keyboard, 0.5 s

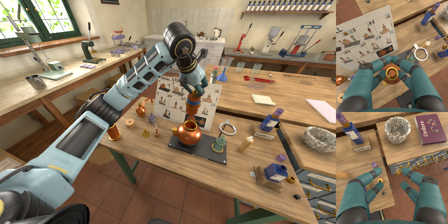R 625 360 149, 33 82 46, 81 0 -58, 39, tips 19 -28 131, 19 28 131, -19 28 131, -19 -28 131. L 119 235 409, 42 82 38, 67 0 -74, 0, tips 19 3 130, 19 -6 131, -19 -18 130, -19 18 130. Base. Head 16 41. Camera 588, 0 66 75, 100 0 0

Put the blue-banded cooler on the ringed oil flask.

L> d108 r3 s38 e14
